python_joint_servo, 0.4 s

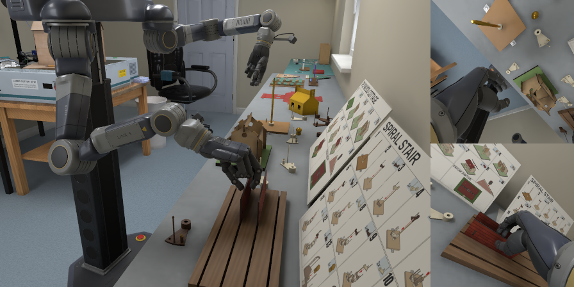R joints 52 26 -55 97 25 -52 -3, 590 -215 80, 37 7 -93, 91 18 37, 15, tips 15 32 125, 24 62 125, 6 62 125, -10 40 66, -21 39 59. L joints 73 96 -84 81 118 -102 113, 427 318 237, -1 -85 -53, 26 -52 82, 21, tips 15 -29 125, 23 -65 125, 6 -65 125, -10 -40 66, -21 -39 60. Torso joints 560. Base. Camera 817 -878 438, -40 85 -35, 91 42 0
right.servo_j([0.903, 0.459, -0.966, 1.689, 0.440, -0.904, -0.044])
right.gripper.move(0.015)
right.move_thumb(0.015, 0.032, 0.125)
right.move_index(0.024, 0.062, 0.125)
right.move_middle(0.006, 0.062, 0.125)
right.move_ring(-0.010, 0.040, 0.066)
right.move_little(-0.021, 0.039, 0.059)
left.servo_j([1.266, 1.672, -1.458, 1.421, 2.062, -1.787, 1.975])
left.gripper.move(0.021)
left.move_thumb(0.015, -0.029, 0.125)
left.move_index(0.023, -0.065, 0.125)
left.move_middle(0.006, -0.065, 0.125)
left.move_ring(-0.010, -0.040, 0.066)
left.move_little(-0.021, -0.039, 0.060)
torso.move(0.560)
base.move(0.000, 0.000, 0.000)

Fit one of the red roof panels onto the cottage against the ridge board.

right.servo_j([0.907, 0.449, -0.968, 1.681, 0.439, -0.893, -0.053])
right.gripper.move(0.009)
right.move_thumb(0.015, 0.038, 0.125)
right.move_index(0.024, 0.058, 0.125)
right.move_middle(0.006, 0.057, 0.125)
right.move_ring(-0.009, 0.040, 0.065)
left.move_thumb(0.015, -0.028, 0.125)
